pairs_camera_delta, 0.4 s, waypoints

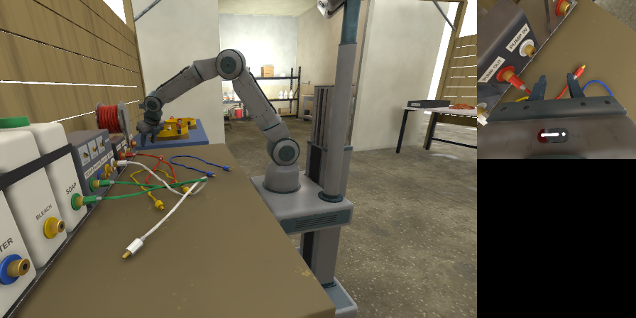R -429 -80 1026, -38 71 59, 57 -32 75, 42. Base. Camera 350, -3 -95 -32

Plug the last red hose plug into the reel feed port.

position x=+15 y=+6 z=+54 rotation rx=-0.2 ry=+26.6 rz=+10.4 | base forward=+0 left=+0 turn_left=+0.0
